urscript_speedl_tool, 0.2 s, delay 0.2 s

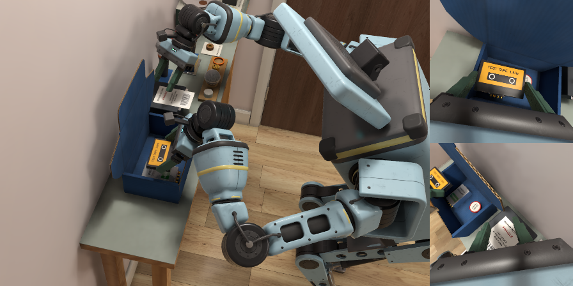R -84 953 1052, -40 81 -44, -74 -1 67, 48. L -59 970 796, -58 81 8, 14 0 99, 99. Base. Camera 1093, 6 76 65, 100 -7 0

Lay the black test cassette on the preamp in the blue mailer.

speedl(in_tool([0.000, 0.000, 0.000, 0.00, 0.00, 0.00]), a=5) # right
rq_move(144) # right
speedl(in_tool([0.000, 0.000, 0.000, 0.00, 0.00, 0.00]), a=5) # left
rq_move(31) # left
set_base([0.000, 0.000, 0.00])
